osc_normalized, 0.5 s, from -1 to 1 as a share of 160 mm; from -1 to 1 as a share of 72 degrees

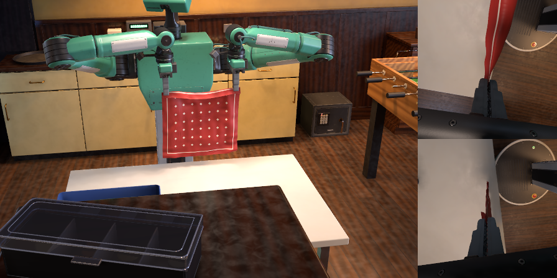R 339 -57 337, -1 0 -100, -100 -1 1, 3. L 338 217 336, 1 0 -100, -100 -1 -1, 3. Base. Camera 2127 -165 954, -90 14 -42, 16 99 -1

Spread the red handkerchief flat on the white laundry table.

[0.092, 0.003, -0.172, 0.000, 0.000, 0.000, 0.91, 0.095, 0.002, -0.171, 0.000, 0.000, 0.000, 0.92, 0.000, 0.000, 0.000]
